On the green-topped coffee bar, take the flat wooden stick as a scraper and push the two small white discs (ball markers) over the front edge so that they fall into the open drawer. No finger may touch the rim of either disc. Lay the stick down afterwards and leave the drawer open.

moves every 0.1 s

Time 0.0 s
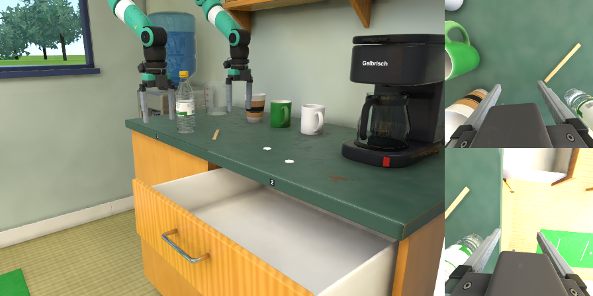C516 R448554519500600500421500439080e414449545 L514554566500600500421500439080e486449598

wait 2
L502502498498500499500
L504505494496499496500e493511507
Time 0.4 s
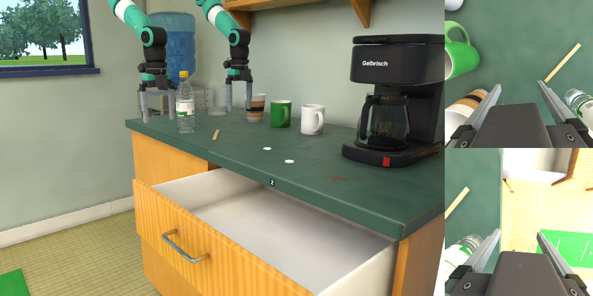C516 R448554519500600500421500439080e414449545 L514554566500600500421500439080e486449598

L507507491493499494500e487519513
L509508487490498491500
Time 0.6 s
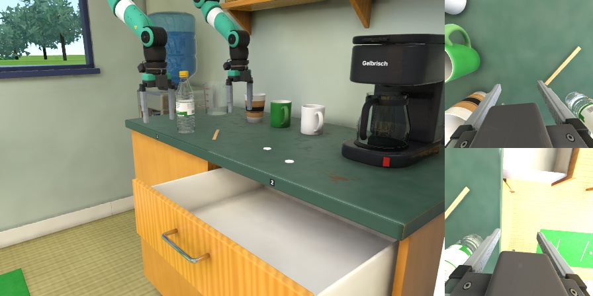C516 R448554519500600500421500439080e414449545 L516555564503600496421500439080e484452600

L510506486488498489500
L510503487486498488500
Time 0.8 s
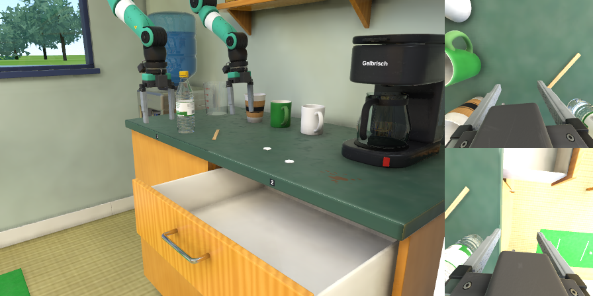C516 R448554519500600500421500439080e414449545 L517556562507599492422500438080e481456604

L508498488485498488500
L507494491486498488500
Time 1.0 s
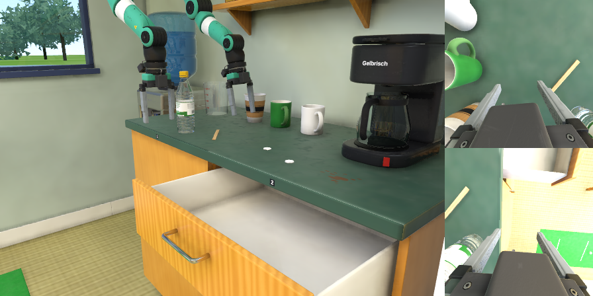C516 R448554519500600500421500439080e414449545 L519556560516597482422501437080e476462609

L505490493487498489500
L503490495489498491500
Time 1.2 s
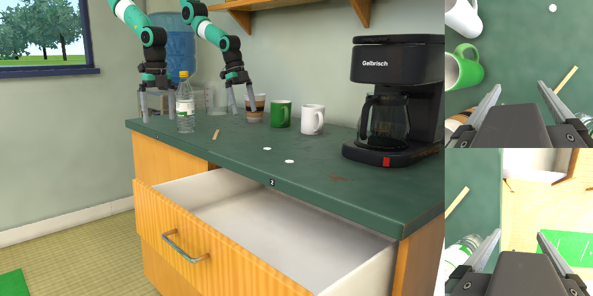C516 R448554519500600500421500439080e414449545 L520555558522594474423501436080e472466614

L501491497492498494500
hold
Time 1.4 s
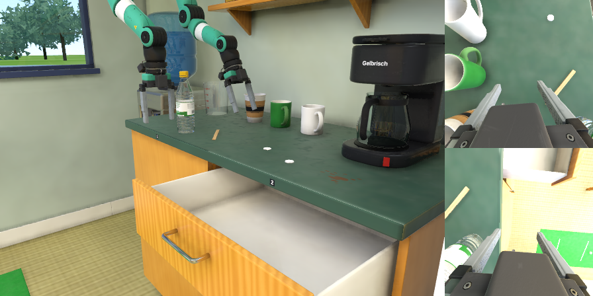C516 R448554519500600500421500439080e414449545 L520553558526592470424500435080e468468617

hold
hold
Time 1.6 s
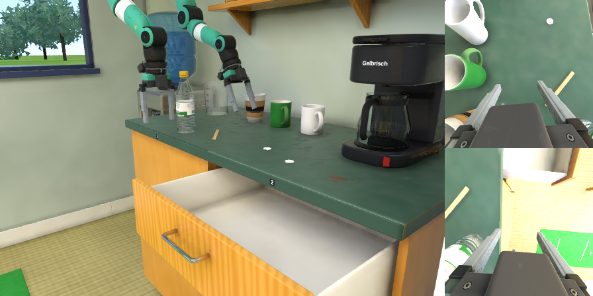C516 R448554519500600500421500439080e414449545 L520552557528591468425500434080e468468618

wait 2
B502497503
B505493507
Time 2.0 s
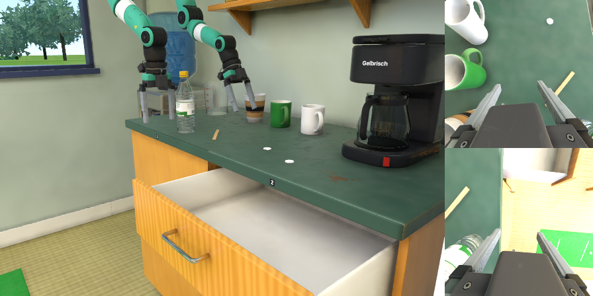C516 R448554519500600500421500439080e414449545 L520552558528591468425500434080e467468618

B509488513
B513483518
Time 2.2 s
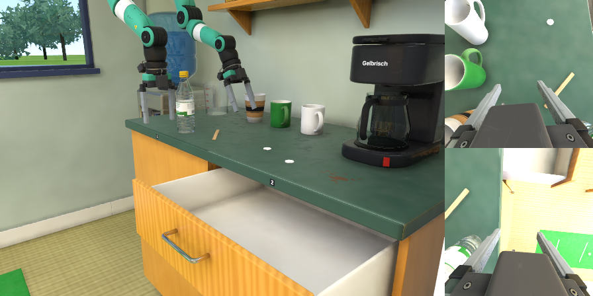C516 R449554517500600500421500438080e414449542 L520552557528591469425500433080e467468616

B517478524
B520473528
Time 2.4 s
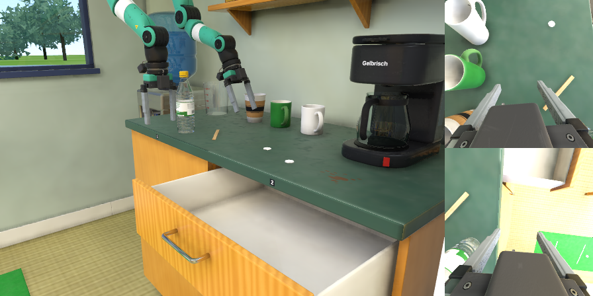C516 R451554513500600500424500435080e415449537 L520552555529591470428500431080e465468613

B523469533
B526465537
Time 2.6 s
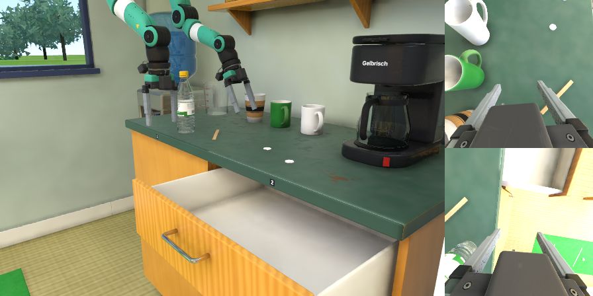C516 R453554507500600500427500432080e416449530 L520552553530591471431500427080e462468608

B530461542
B533457546
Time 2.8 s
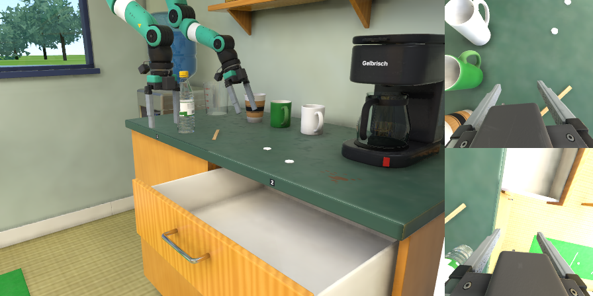C516 R456554501500600500431500427080e418449521 L521552550532591473436500424080e460468602

B536454549
B538451552
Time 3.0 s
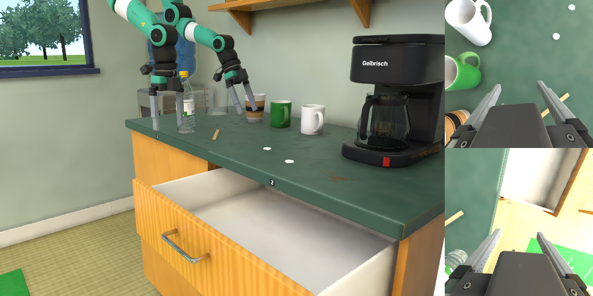C516 R461554493500600500436500423080e421449511 L522552546534591475441500419080e457468594

B541449556
B543447559
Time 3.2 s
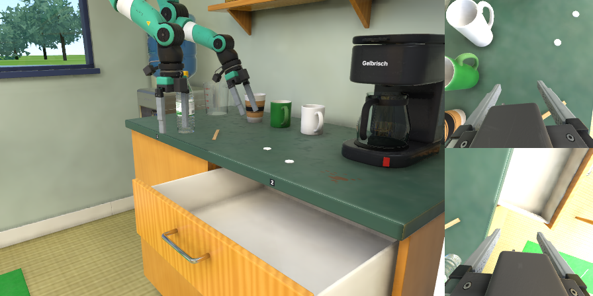C516 R466554484500600500443500418080e426449499 L523552543536591478448500415080e455468585

B545444561
B546442562
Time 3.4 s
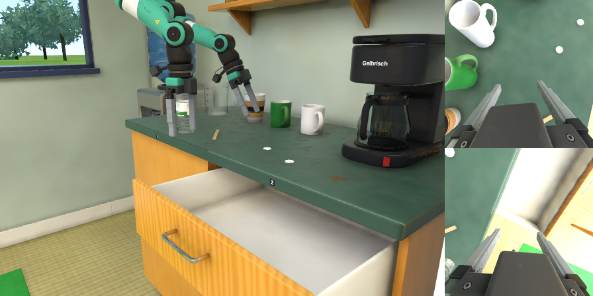C516 R474554476500600500450500413080e432449487 L525552539538591481455500410080e453468574

B547441564
B547441565
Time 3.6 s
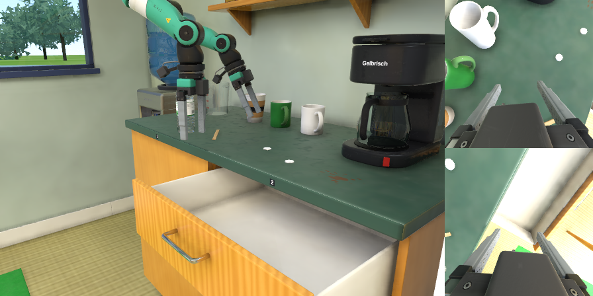C516 R482554467500600500458500409080e439449474 L527552534539591485464500407080e452468563

B548440566
B548440566
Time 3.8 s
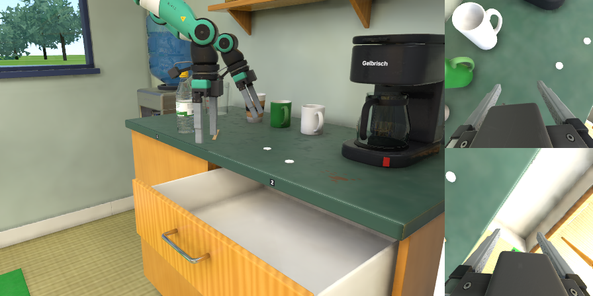C516 R491554459500600500467500406080e448449462 L529552531540591488473500404080e453468552

B549440565
B548441564
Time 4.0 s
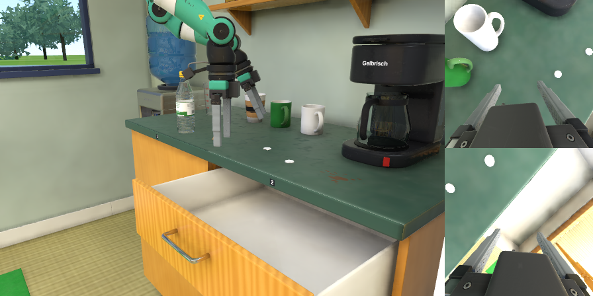C516 R501554452500600500476500403080e458449451 L533552527541591492482500402080e454468541

B547442564
B545443563
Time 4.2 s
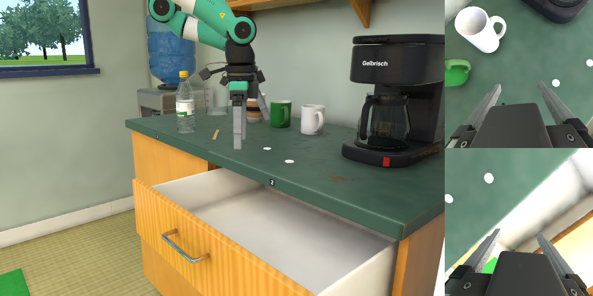C516 R512554446500600500485500401080e469449441 L536552523542591496491500400080e456468531

B544444560
B542446558
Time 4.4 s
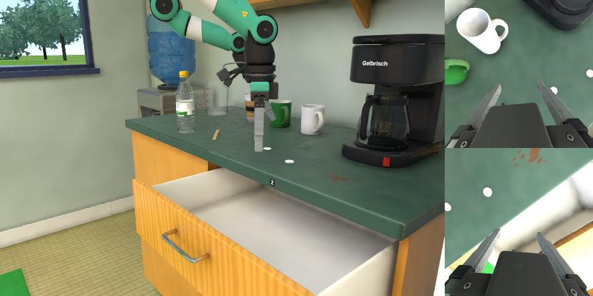C516 R522554441500600500494500400080e480449433 L539552521542591500500500400080e459468521

B540449555
B538452552
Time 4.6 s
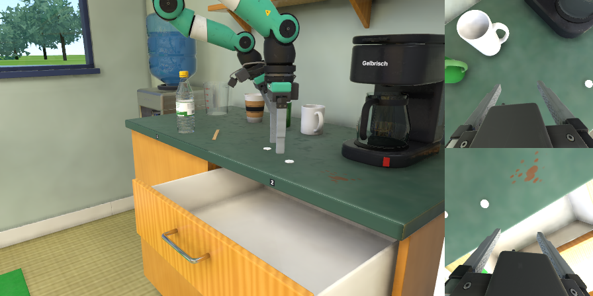C516 R532554437500600500502500400080e490449426 L543552518542591503508500400080e463468512

B536455548
B533459545
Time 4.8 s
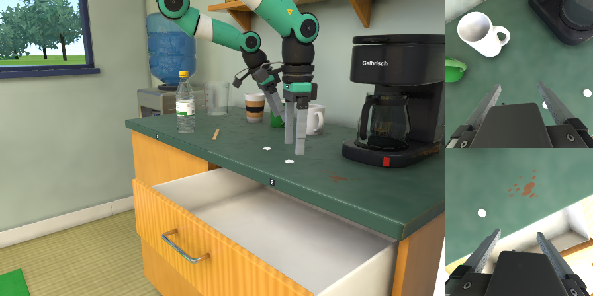C516 R541554435500600500510500400080e500449420 L546552516542591506516500401080e467468504

B529462541
B526466537
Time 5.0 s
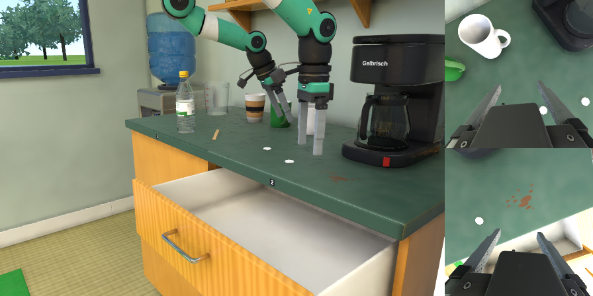C516 R549554434500600500516500401080e509449416 L549552515541591509522500402080e470468498

B522470532
B519475527
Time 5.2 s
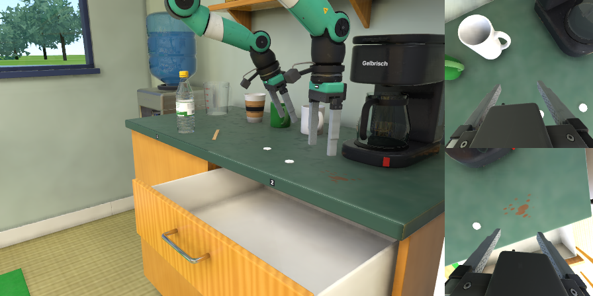C516 R555554433500600500520500402080e516449414 L551552514541591511526500404080e474468493

B515479522
B512484517
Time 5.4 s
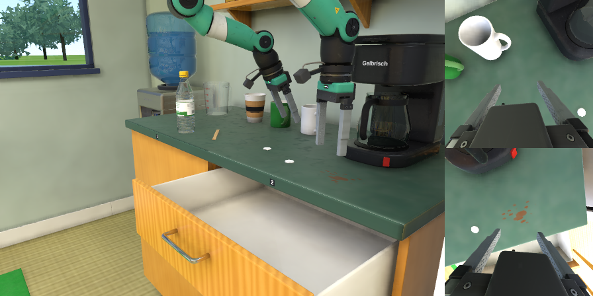C516 R559554432500600500524500403080e521449412 L553552513540591512530500404080e476468490

B508488512
B505493507
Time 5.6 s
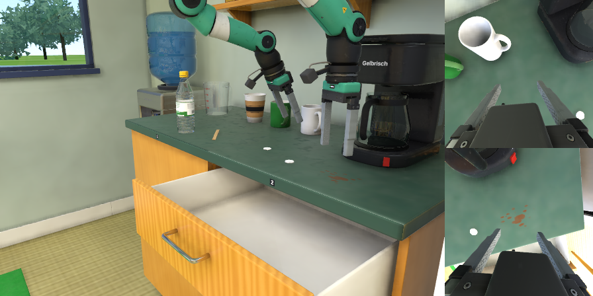C516 R561554432500600500526500403080e524449411 L554552513540591513531500405080e477468488

hold
hold
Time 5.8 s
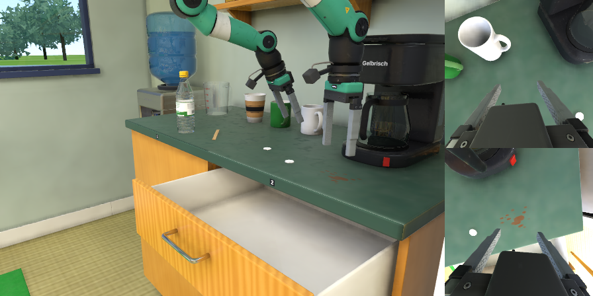C516 R562554432500600500526500403080e525449410 L554552513540591513532500405080e478468488

hold
hold
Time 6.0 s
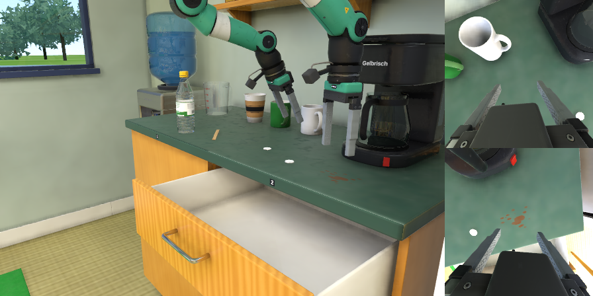C516 R562554432500600500526500403080e525449411 L554552513540591513532500405080e478468488

hold
L499500501500499500500
L492503504499496500500
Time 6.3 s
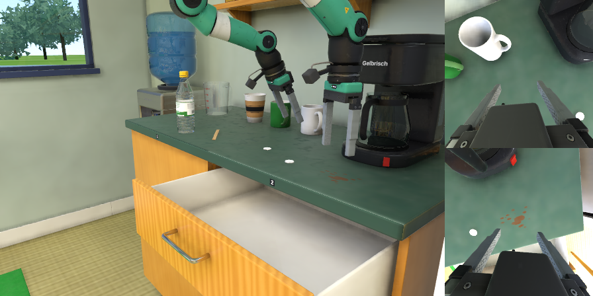C516 R562554432500600500526500403080e525449411 L554552513540591513532500405080e478468488

L478507510499488501500
L459513517498479502500
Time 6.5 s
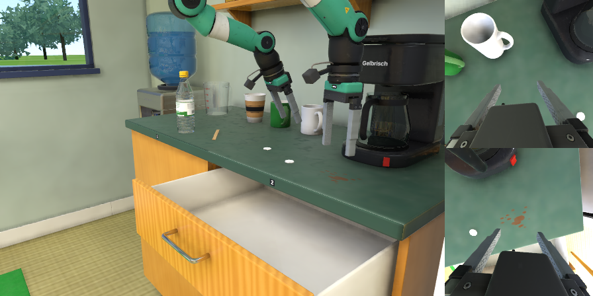C516 R562554432500600500526500403080e525449411 L551553514539591515536499407080e476469488

L442516522498469502500
L425517525497461501500
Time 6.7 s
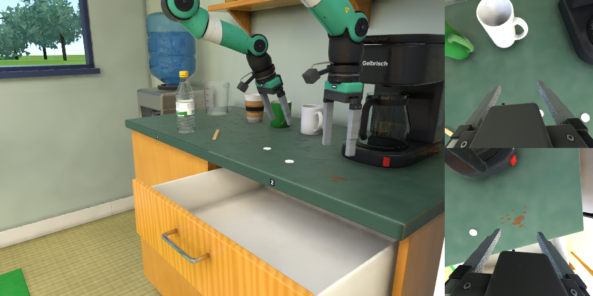C516 R562554432500600500526500403080e525449411 L543556518535592519551499414080e471471487

L414515525498455500500
L408511522500452499500
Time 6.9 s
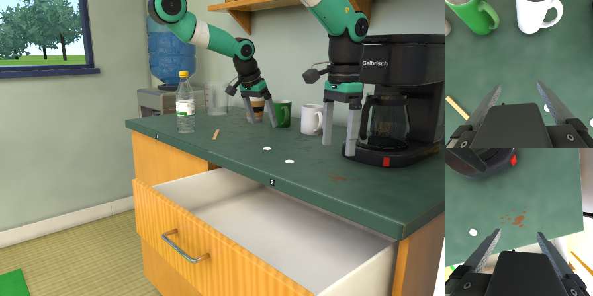C516 R562554432500600500526500403080e525449411 L529559523529592526571497429080e462473484

L409506517501453498500
L417501512503456497500
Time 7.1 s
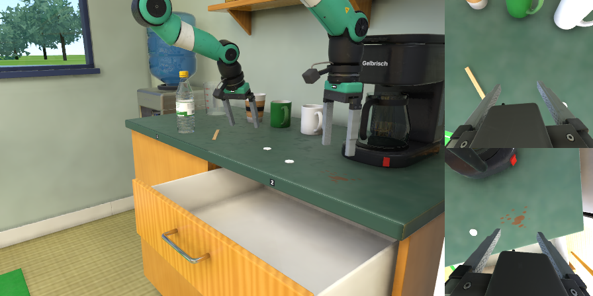C516 R562554432500600500526500403080e525449411 L513560526522592533588497452080e453474480

L429498508503463497500
L447497504503472498500
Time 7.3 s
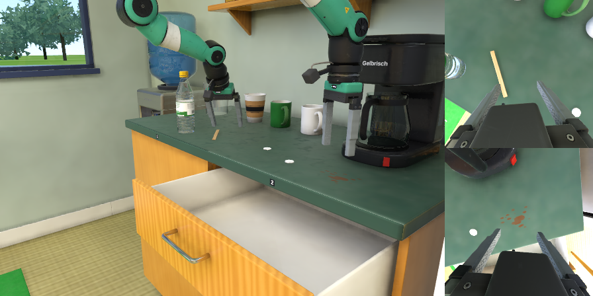C516 R562554432500600500526500403080e525449411 L500560528515591538596495474080e445474476

L467497502502482499500
L484498501
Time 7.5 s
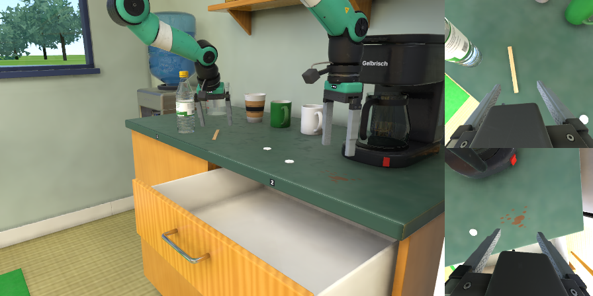C516 R562554432500600500526500403080e525449411 L494559528512591541599494484080e442474474

L495499501
hold
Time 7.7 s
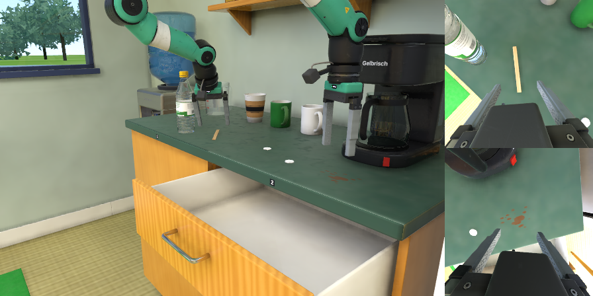C516 R562554432500600500526500403080e525449411 L492559528510590542599494489080e441474473

hold
L500505500500500502484
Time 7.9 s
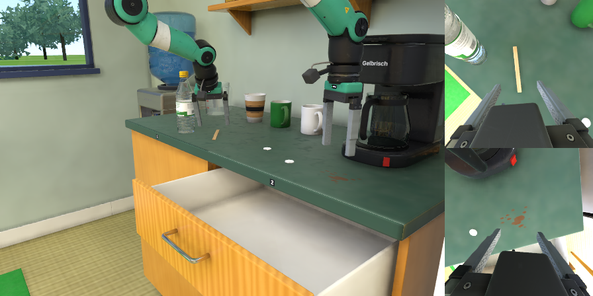C516 R562554432500600500526500403080e525449411 L491559528510590542599495489080e441474473

L500510500499499503468
L500519500499498504500
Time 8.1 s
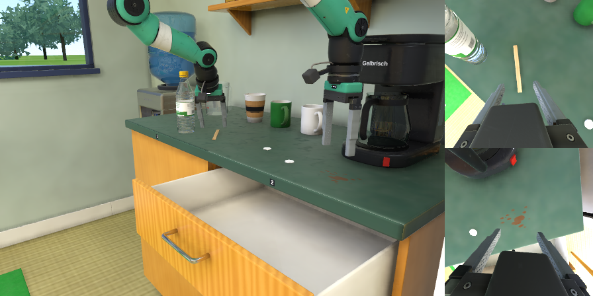C516 R562554432500600500526500403080e525449411 L491561529507591542599497490056e442474474

L500524500498497504469
L499525500
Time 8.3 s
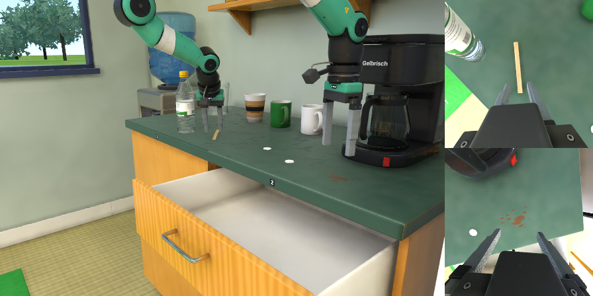C516 R562554432500600500526500403080e525449411 L491566529504591541600499492032e446474476

L500521500499498502500
L499514500
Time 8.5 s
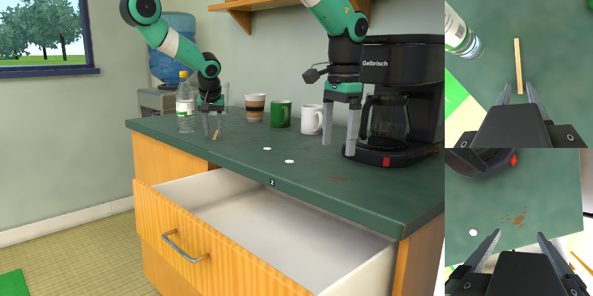C516 R562554432500600500526500403080e525449411 L491569529503591541600500493032e449474478

L500508500
hold
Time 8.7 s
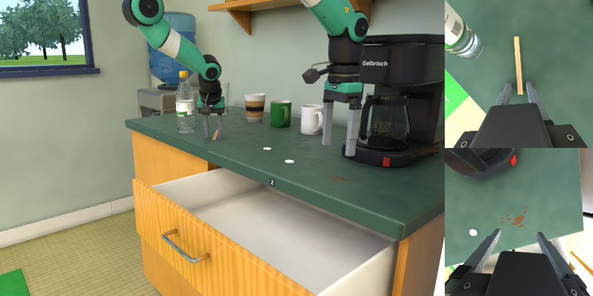C516 R562554432500600500526500403080e525449411 L491570529503591541600500493032e450474479

hold
hold
L500501500500500500468
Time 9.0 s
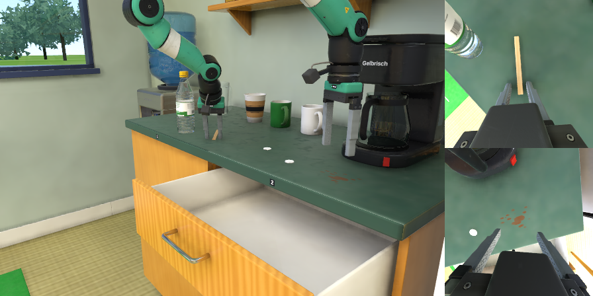C516 R562554432500600500526500403080e525449411 L491570529503591540600500493032e450474479

hold
hold
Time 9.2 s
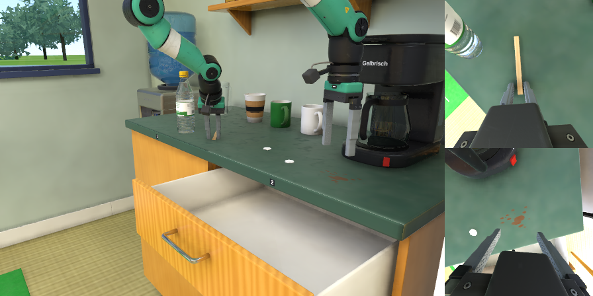C516 R562554432500600500526500403080e525449411 L491570529503591541600500493020e450474479

L500501500
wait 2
L500500500500501500500
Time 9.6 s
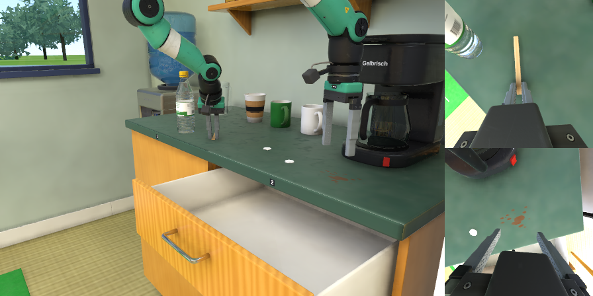C516 R562554432500600500526500403080e525449411 L491570529503591540600500493011e450474479

L501496499500503500500
L503491498500507500500
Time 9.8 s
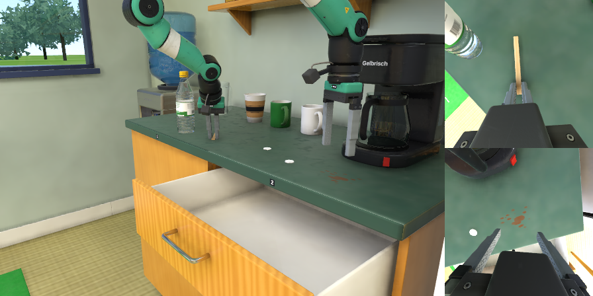C516 R562554432500600500526500403080e525449411 L491570528503591540600500492011e450474479

L507488496500513500500
L511490494500518500500
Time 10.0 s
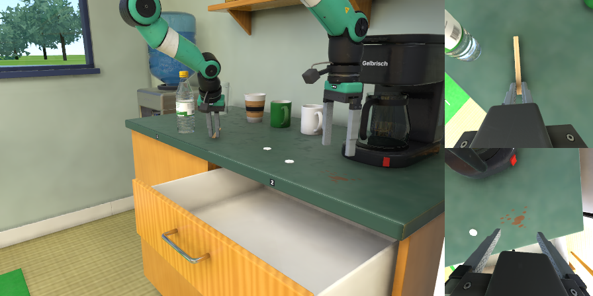C516 R562554432500600500526500403080e525449411 L492568528505591540599500486011e448474478

L514494492500522500500
L516497490500524500500
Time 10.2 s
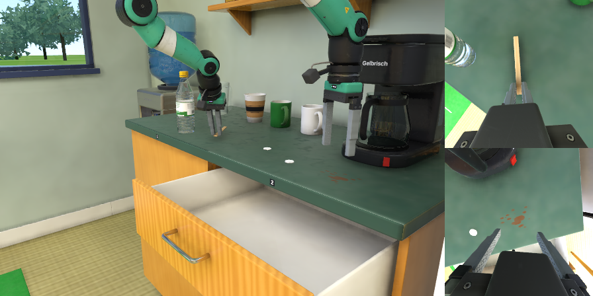C516 R562554432500600500526500403080e525449411 L494567527509591539597500477011e446474477

L517499489500524500500
L518500489500524499500
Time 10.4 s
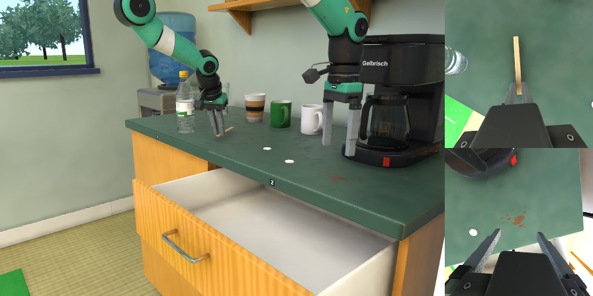C516 R562554432500600500526500403080e525449411 L496567525514591538593501463011e445474476

L517501489500524499500
L516501489500524500500
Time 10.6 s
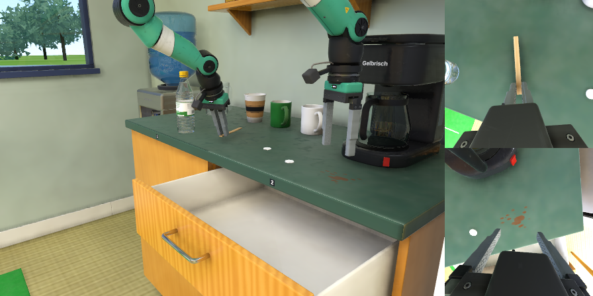C516 R562554432500600500526500403080e525449411 L500567523521591535585500448011e445474476

L516501488500524500500
L517500488500525500500
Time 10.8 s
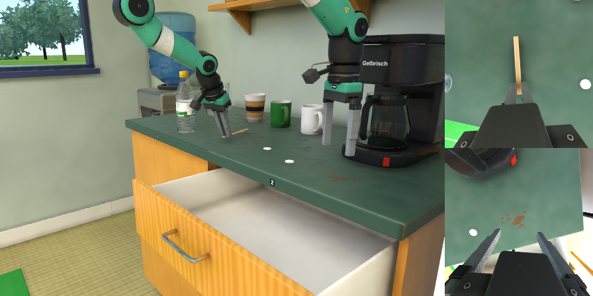C516 R562554432500600500526500403080e525449411 L503567521526591532577500436011e445474476

L517500488499525500500
L517500489500524500500
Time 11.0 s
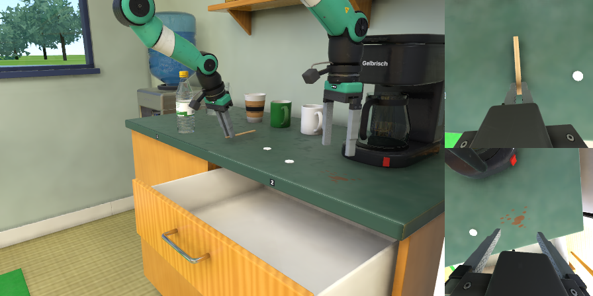C516 R562554432500600500526500403080e525449411 L505567519530591527567500425011e445474476

L517501489500524500500
L517501488500524500500
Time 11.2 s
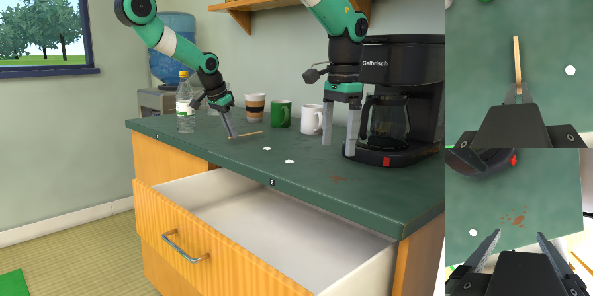C516 R562554432500600500526500403080e525449411 L508567517533591523556501417011e446474476

L517501488499525500500
L516500488499525500500
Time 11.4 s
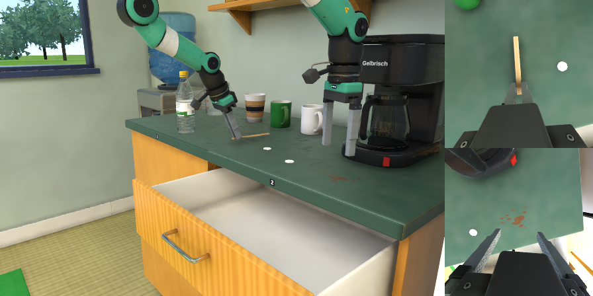C516 R562554432500600500526500403080e525449411 L511567515536592518543500410011e448474477

L516500488500524500500
L516500488500524500500
